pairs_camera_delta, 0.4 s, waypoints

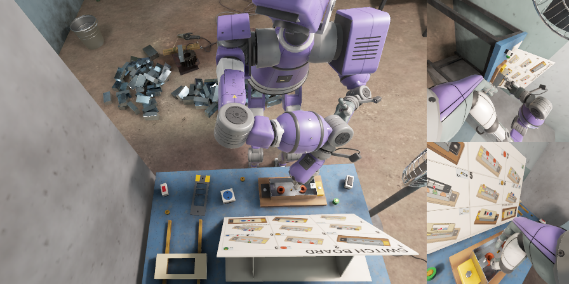R 294 142 831, 18 57 80, -84 51 -17, 13, tips 13 26 124, 16 64 125, 7 45 62, -10 44 56. L 435 -91 908, -71 -3 -71, 27 -94 -23, 96, tips 15 12 123, 21 -106 124, 4 -106 125, -13 -107 122. Base. Camera 1732, -12 -51 -86

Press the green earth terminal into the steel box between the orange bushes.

R: position x=+49 y=-1 z=-42 rotation rx=-0.2 ry=-3.7 rz=-4.9 grip=+4 thumb thumb_x=+1 thumb_y=-2 thumb_z=+0 index index_x=-1 index_y=+4 index_z=+0 middle middle_x=+0 middle_y=-1 middle_z=+7 ring ring_x=+0 ring_y=-3 ring_z=+8 | L: position x=+0 y=+0 z=+0 thumb thumb_x=+0 thumb_y=+0 thumb_z=+0 index index_x=+0 index_y=+0 index_z=+0 middle middle_x=+0 middle_y=+0 middle_z=+0 | base forward=+0 left=+0 turn_left=+0.0
